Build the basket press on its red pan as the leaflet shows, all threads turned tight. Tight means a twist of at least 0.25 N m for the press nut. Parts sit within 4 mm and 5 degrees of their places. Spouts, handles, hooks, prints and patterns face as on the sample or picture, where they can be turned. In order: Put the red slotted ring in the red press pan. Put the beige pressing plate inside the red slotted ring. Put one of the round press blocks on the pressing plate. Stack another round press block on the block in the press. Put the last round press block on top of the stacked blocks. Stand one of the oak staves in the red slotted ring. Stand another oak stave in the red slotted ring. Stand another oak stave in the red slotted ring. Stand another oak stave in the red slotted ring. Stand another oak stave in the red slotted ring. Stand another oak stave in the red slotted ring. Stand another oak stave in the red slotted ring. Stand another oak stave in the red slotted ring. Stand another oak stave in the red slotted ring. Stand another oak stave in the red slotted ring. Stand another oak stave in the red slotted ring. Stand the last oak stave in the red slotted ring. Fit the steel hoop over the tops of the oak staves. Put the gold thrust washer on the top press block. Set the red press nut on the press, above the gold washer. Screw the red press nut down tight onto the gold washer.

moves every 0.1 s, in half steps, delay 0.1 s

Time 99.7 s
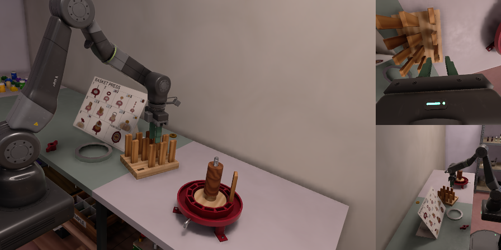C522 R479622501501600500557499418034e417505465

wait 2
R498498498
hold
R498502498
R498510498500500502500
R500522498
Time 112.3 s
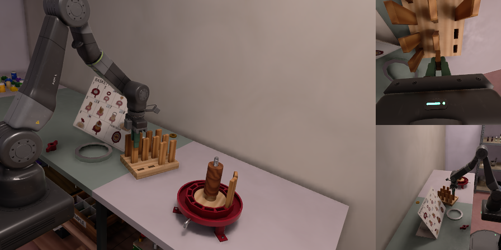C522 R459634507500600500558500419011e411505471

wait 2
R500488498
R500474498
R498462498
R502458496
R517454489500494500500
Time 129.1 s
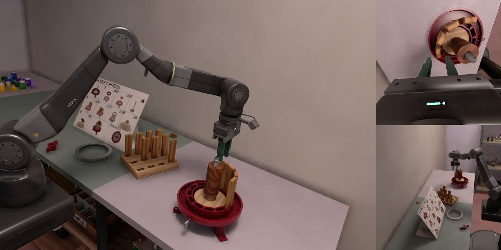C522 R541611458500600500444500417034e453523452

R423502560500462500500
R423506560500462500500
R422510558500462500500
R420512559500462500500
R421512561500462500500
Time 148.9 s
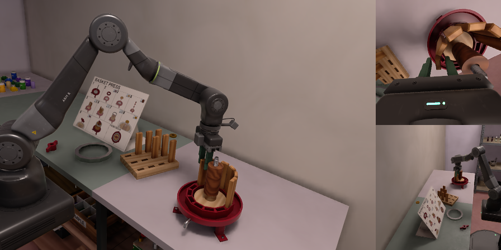C522 R528621457500600500539500408034e446517451

R494450504
R489444515500498500500
R481448536500494500500
R467470561500492500500
R458494582500492500500
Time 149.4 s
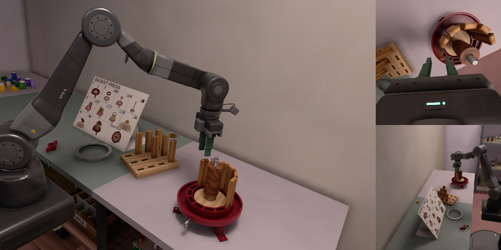C522 R526608460500600500540500408034e440514451

R453512592500490500500
R451524596500490500500
R451528596502490500500
R451526594502490500500
R451526594500490500500
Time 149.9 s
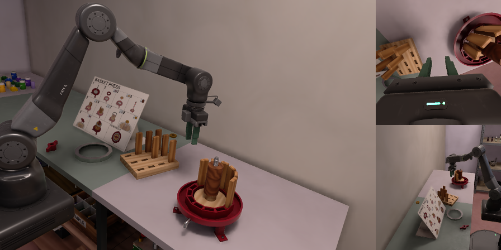C522 R516610482500600500547500412034e434512461

R451528594500490500500
R453528592502490500500
R456526582502492500500
R465524567500494500500
R474524548500496500500
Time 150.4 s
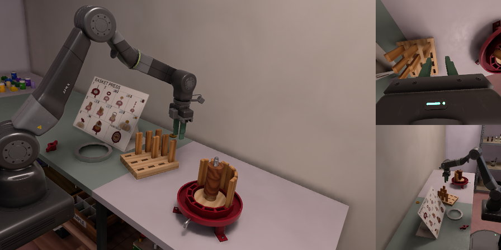C522 R503619509500600500556500417034e430514472

R484520529
R491514513
hold
hold
hold
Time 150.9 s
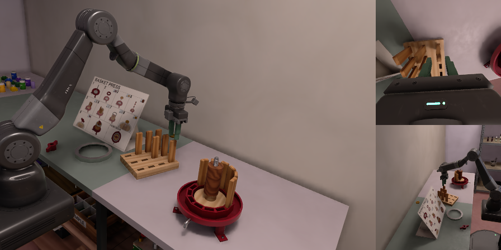C522 R499624516500600500557500418034e430516477

hold
hold
R500498498
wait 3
R498506500500498500500
R498516500
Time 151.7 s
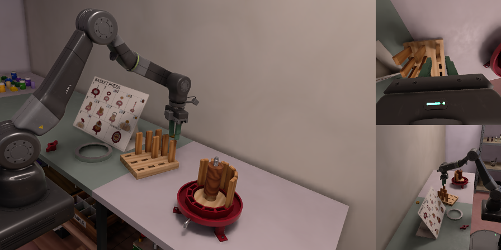C522 R499623516500600500557500418034e430516477

R498528498500498500500
R498534498
R498532498
R498526500500500500466
R498520500
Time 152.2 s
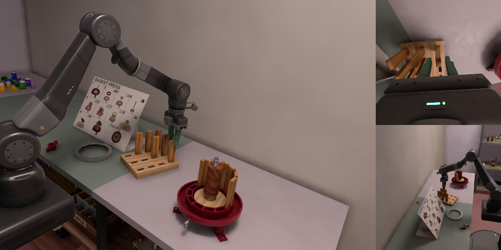C522 R499631516500600500558500419034e433519479

R498514500
hold
R498500498
hold
hold
hold
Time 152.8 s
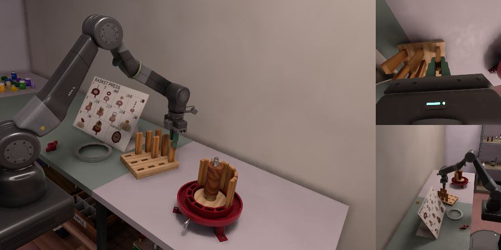C522 R499634516499600500558500419011e434520480

hold
R498488498
R498474498
R500462498
R500456496
R500454480
R503454460500502500500
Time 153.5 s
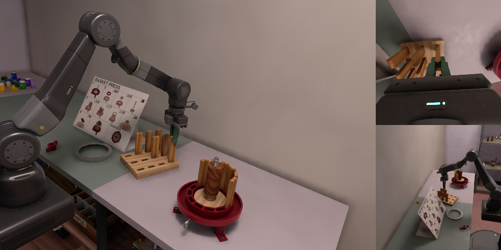C522 R499627516499600500558500419011e432518478

R507458431500504500500
R511464409500506500500
R512472395500506500500
R514476393500506500500
R514478393498506500500
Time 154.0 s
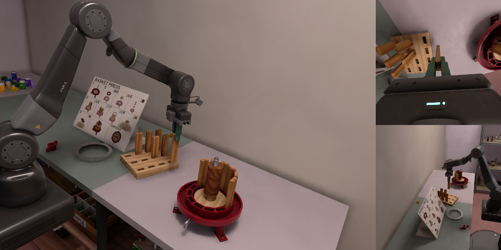C522 R502617497499600501555501417011e429511466

R514480395498506500500
R516480394500506498500
R518480394500506498500
R520480394498506500500
R522480396498506500500
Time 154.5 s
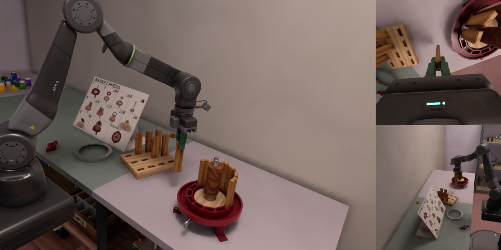C522 R506612469500600501550501414011e428507453

R526480396500508500500
R530480397500508500500
R538480401498506500500
R547478408498506498500
R558480423500506498500
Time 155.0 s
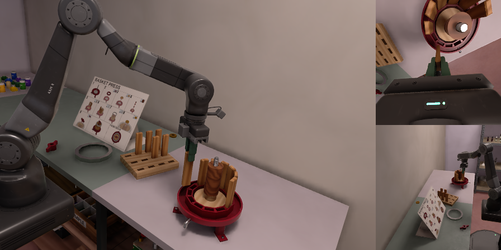C522 R514607441499600501545501411011e432507442

R569484438500506500500
R581494455498506500500
R586504471
R571518482500504498500
R549530488
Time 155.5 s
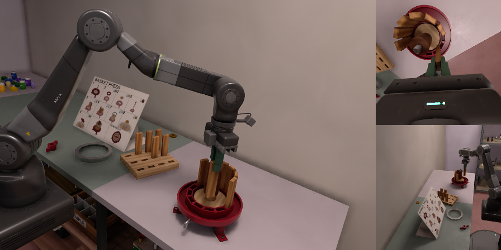C522 R534605426499600500541500409011e447517437

R524528494
R508520497
R500510500
hold
hold
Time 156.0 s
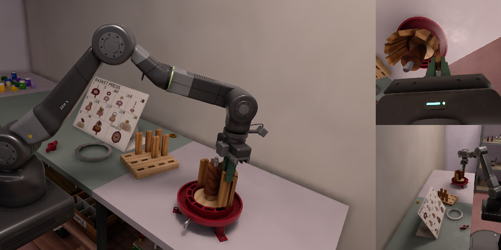C522 R542611424500600500539500408011e454523437

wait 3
R496496500
hold
R496498500
hold
R496498500
R496498500
R498506500500502500500
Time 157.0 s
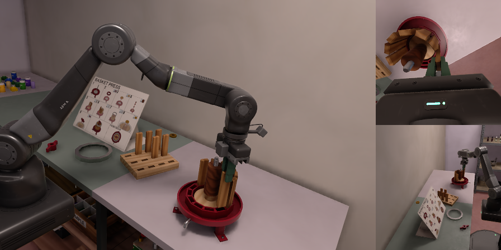C522 R541611425500600500539500408011e454522437

R498514502
R498520502
R498522500
R498526498
R496528500
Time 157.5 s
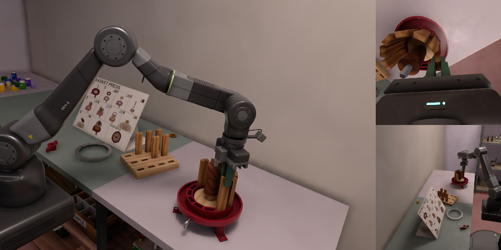C522 R541616425500600500539500408011e455524437

R496524500
R496516500
R498508500
R498502500500500502500
hold
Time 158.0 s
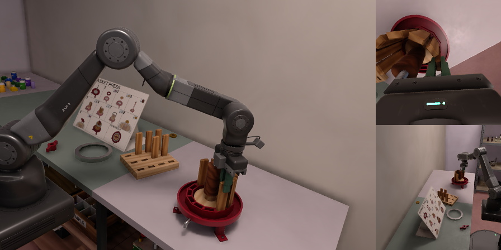C522 R541621425500600500539500408011e457525437

hold
R498498500
hold
hold
hold
R496498500500500500523
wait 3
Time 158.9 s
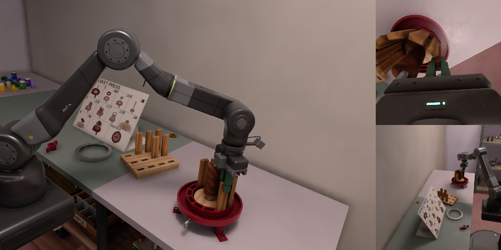C522 R541621425499600500539500408011e457525437

hold
hold
hold
R498490498
R498480498
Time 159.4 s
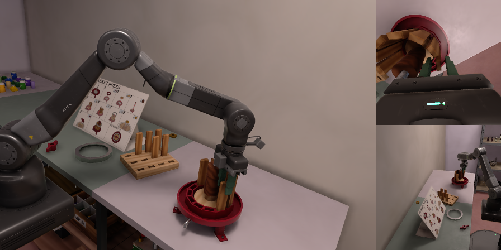C522 R541621425499600500539500408034e457525437

R496466500
R496454500
R494438504
R493424509
R482420526500498500500
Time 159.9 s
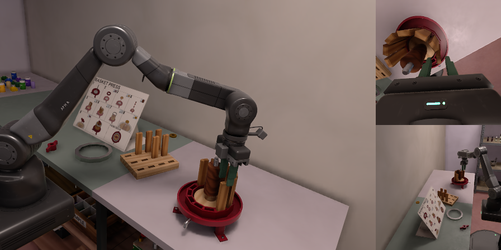C522 R541613425499600500539500408034e454523437

R469422543500494498500
R455444566500494500500
R446468581500494500500
R443494589500494500500
R441510589500494500500
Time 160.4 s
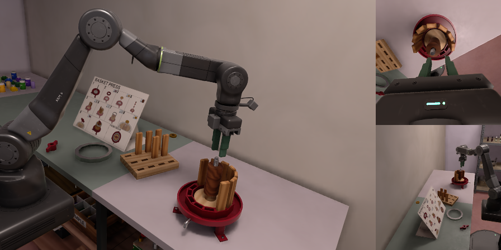C522 R533595438500600500542500409034e443514442

R441522589500494500500
R441526587500494500500
R441528587
R441526587502496500500
R443526589502494500500
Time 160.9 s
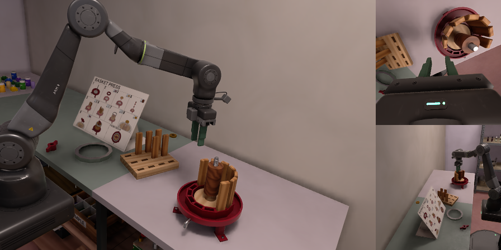C522 R518601462500600499547499412034e432509450

R443526587500494500500
R441528587500494500500
R441528587502494500500
R441526587502494500500
R443526587500494502500
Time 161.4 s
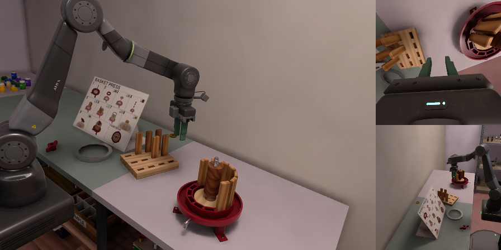C522 R503609485500600500551500414034e425507459

R443526589500494500500
R443528587502494500500
R442528583502496500500
R446528579500496500500
R453526568500496500500
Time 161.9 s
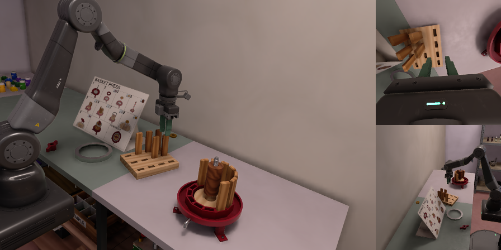C522 R488616509500600500556500417034e420508469

R464526553
R477522534
R487516517
R493508507
hold
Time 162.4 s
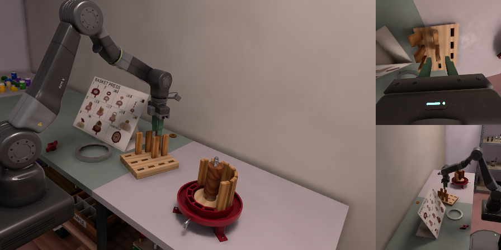C522 R480623521500600499557499418034e419511476

hold
R500500498
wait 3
R500500496
hold
R500498498
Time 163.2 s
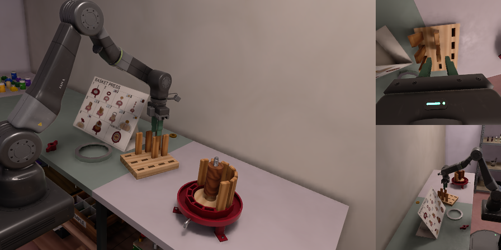C522 R480624522500600500557500418034e419511477

hold
hold
R498512500502498500500
R498528500502496500500
R498538498
R498536498500500500466
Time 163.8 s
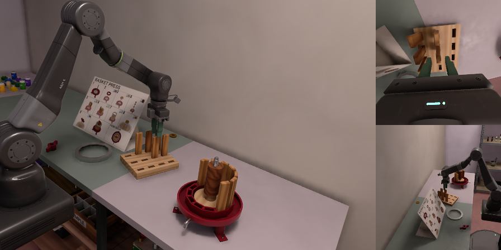C522 R480625522500600500558500418034e420512478

R498530498
R498524500
hold
R498502498
hold
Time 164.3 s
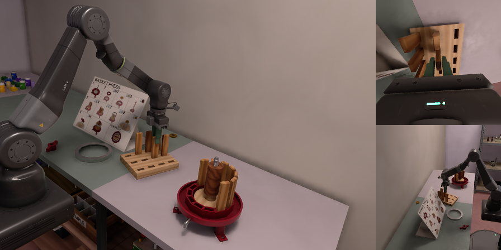C522 R480634522500600500558500419012e423515481

hold
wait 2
R500488500
R500476500
R498462498
R498456494
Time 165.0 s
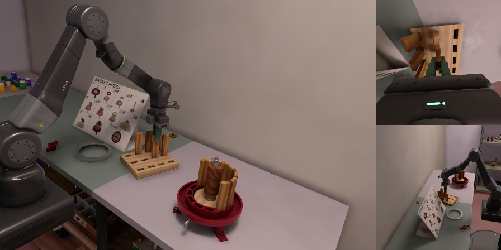C522 R480632522500600500558500419011e422514480

R504454480500502500500
R511456459500506500500
R517458432500512500500
R523464410500518500500
R526472398500520500500
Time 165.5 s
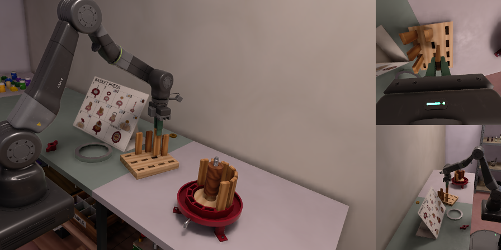C522 R482620514500600500555500416011e419508471

R528478395500522500500
R530482397498522500500
R532482397498520500500
R536482399498520500500
R538482401500522498500
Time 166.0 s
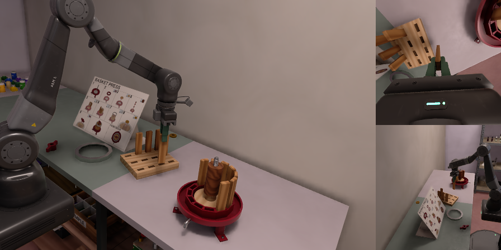C522 R490615487499600501537501407011e419504458

R544480402500522498500
R546480402498520500500
R551482406498520500500
R555482409500522498500
R559482413500522498500
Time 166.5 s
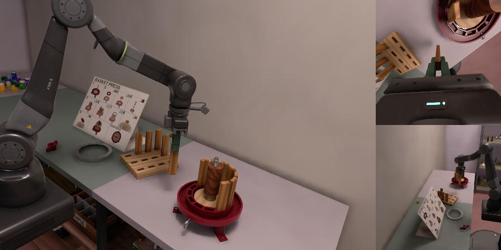C522 R503610461500600501519501402011e424504449

R561482415498522500500
R566484417498520500500
R568486418500520500500
R566492421500520500500
R560500425500520498500
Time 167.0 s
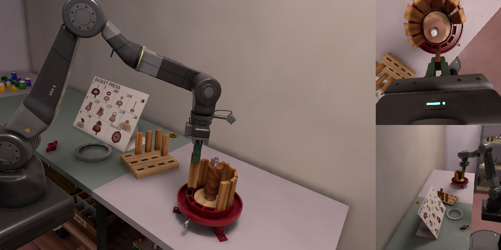C522 R520606438500600501499501400011e436509441

R549512440498514498500
R537522457498508498500
R520524476
R505518490500502500500
R498508498
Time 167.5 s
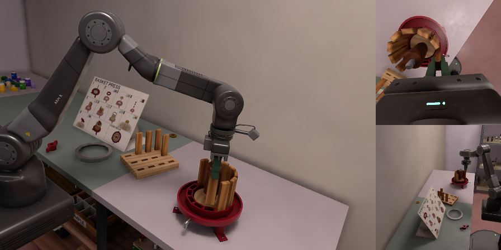C522 R532610424500600500488500401011e447516436

hold
hold
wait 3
R496498502
hold
hold
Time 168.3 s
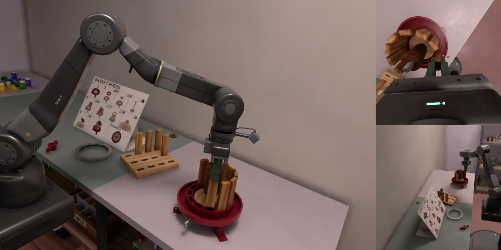C522 R532611423500600500488500401011e447517436

hold
R498506498
R498514498
R498520498
R498522500
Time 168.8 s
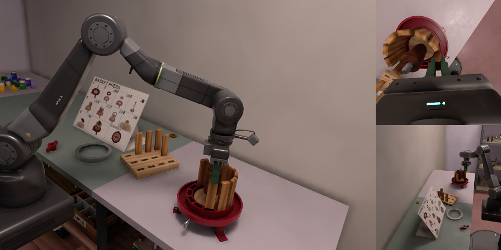C522 R532613423500600500488500401011e448517436

R498526500
R498528500
R498524500
R496518500
R496508500
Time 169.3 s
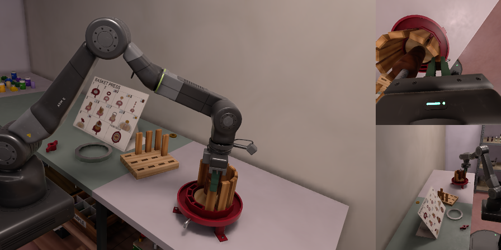C522 R532620423500600500488500401011e451519436

hold
hold
R498502500500500500523
hold
hold
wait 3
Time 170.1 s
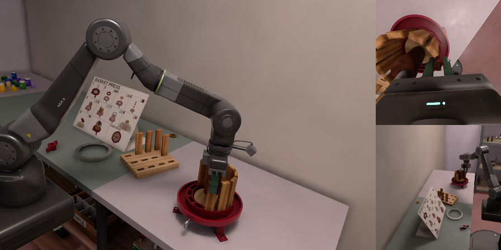C522 R532621423500600500488500401032e451520436

R496490500
R498478500
R498464498
R498454498
R490446503
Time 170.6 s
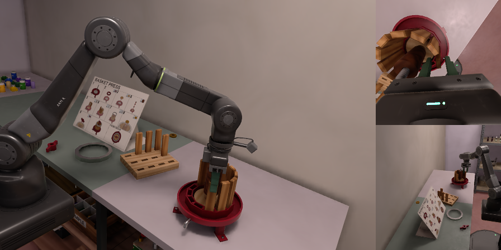C522 R532618423500600500488500401034e450519436

R479438512502496498500
R456444524500492498500
R431464536500486500500
R418488553500482502500
R417504567500482500500
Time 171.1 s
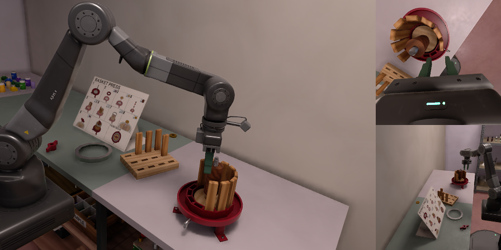C522 R526605427501600500492500400034e438510438

R422512578500482500500
R427514586500480500500
R433516592500480502500
R437514593500482500500
R439514593502482500500
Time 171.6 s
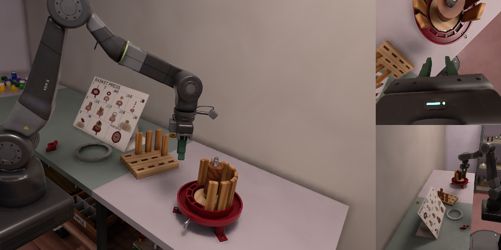C522 R504608449500600500511500401034e423503444

R439514595502480500500
R441514595500480500500
R441514595500482502500
R444514597502482502500
R446514597502480500500
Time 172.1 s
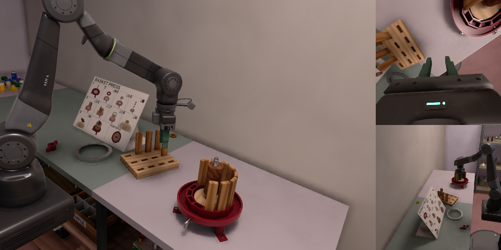C522 R489612474500600500528500404034e415501452

R446514597500480500500
R446516597500480500500
R446516597502482500500
R446514597502482500500
R448514596502482500500
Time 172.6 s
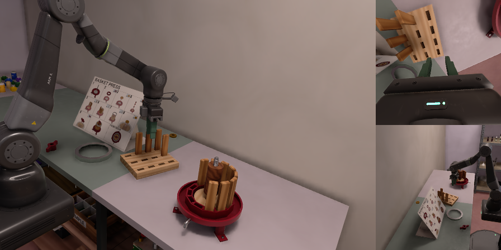C522 R475616500501600500545500411034e411502461

R449516594500482500500
R456518582500484502500
R463518567502490502500
R474518546502494500500
R484514527
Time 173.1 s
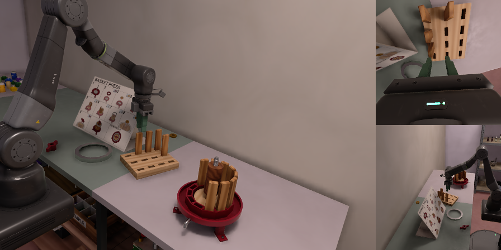C522 R463621523500600500557500418034e409506473

R493510511
R498504502
hold
hold
hold
hold
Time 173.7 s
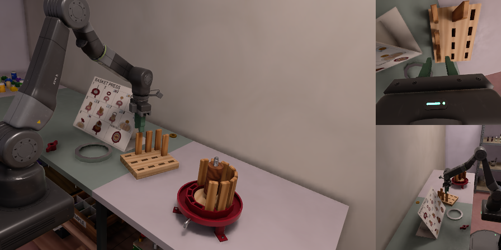C522 R461623527500600500558500419034e409507476

hold
R500500496
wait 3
R500506498
R500514498
R500526498
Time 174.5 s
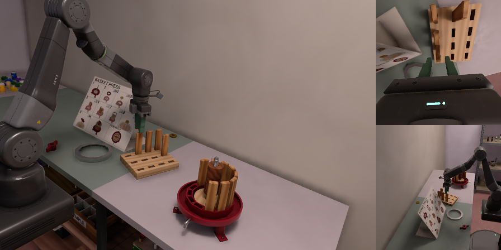C522 R461625527500600500558500419034e409507476

R498534498
R498534498
R498526498500500502466
R500520498
R500514498
